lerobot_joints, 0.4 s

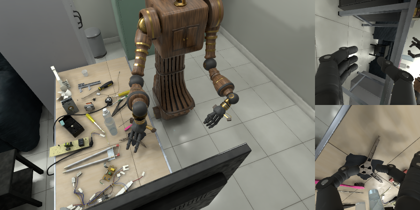R joints 39 26 76 15 -113 32, 624 -475 782, 5 -13 -99, 74 -66 13, 31, tips 0 -25 129, 23 100 131, 0 24 131, -23 103 129. L joints 19 -7 72 53 -77 96, 611 -16 652, 22 -84 -49, 5 -49 87, 43, tips 0 31 145, 23 -30 146, 0 -30 146, -23 -29 146. Torso joints 601. Camera 1172 -513 1731, -60 17 -78, 33 94 -4
{"right_j1.pos": 39.2, "right_j2.pos": 26.3, "right_j3.pos": 76.5, "right_j4.pos": 14.8, "right_j5.pos": -112.8, "right_j6.pos": 32.3, "right_grip.pos": 25, "right_thumb_x.pos": 0.0, "right_thumb_y.pos": -25.1, "right_thumb_z.pos": 128.8, "right_index_x.pos": 23.0, "right_index_y.pos": 100.2, "right_index_z.pos": 131.3, "right_middle_x.pos": 0.0, "right_middle_y.pos": 23.9, "right_middle_z.pos": 130.6, "right_ring_x.pos": -23.0, "right_ring_y.pos": 102.5, "right_ring_z.pos": 129.3, "left_j1.pos": 19.3, "left_j2.pos": -6.6, "left_j3.pos": 72.5, "left_j4.pos": 52.9, "left_j5.pos": -76.5, "left_j6.pos": 95.8, "left_grip.pos": 34, "left_thumb_x.pos": 0.0, "left_thumb_y.pos": 31.3, "left_thumb_z.pos": 144.6, "left_index_x.pos": 23.0, "left_index_y.pos": -29.7, "left_index_z.pos": 146.0, "left_middle_x.pos": 0.0, "left_middle_y.pos": -29.6, "left_middle_z.pos": 146.2, "left_ring_x.pos": -23.0, "left_ring_y.pos": -29.3, "left_ring_z.pos": 146.1, "t1.pos": 600.6}

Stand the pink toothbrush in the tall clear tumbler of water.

{"right_j1.pos": 33.9, "right_j2.pos": 29.8, "right_j3.pos": 84.3, "right_j4.pos": 22.8, "right_j5.pos": -112.7, "right_j6.pos": 20.2, "right_grip.pos": 25, "right_thumb_x.pos": 0.0, "right_thumb_y.pos": -24.8, "right_thumb_z.pos": 128.9, "right_index_x.pos": 23.0, "right_index_y.pos": 102.9, "right_index_z.pos": 128.6, "right_middle_x.pos": 0.0, "right_middle_y.pos": 24.1, "right_middle_z.pos": 130.5, "right_ring_x.pos": -23.0, "right_ring_y.pos": 102.0, "right_ring_z.pos": 130.3, "left_j1.pos": 19.2, "left_j2.pos": -6.6, "left_j3.pos": 72.5, "left_j4.pos": 52.9, "left_j5.pos": -76.5, "left_j6.pos": 95.8, "left_grip.pos": 35, "left_thumb_x.pos": 0.0, "left_thumb_y.pos": 31.2, "left_thumb_z.pos": 144.6, "left_index_x.pos": 23.0, "left_index_y.pos": -29.1, "left_index_z.pos": 145.8, "left_middle_x.pos": 0.0, "left_middle_y.pos": -29.7, "left_middle_z.pos": 146.1, "left_ring_x.pos": -23.0, "left_ring_y.pos": -29.6, "left_ring_z.pos": 145.9, "t1.pos": 600.6}
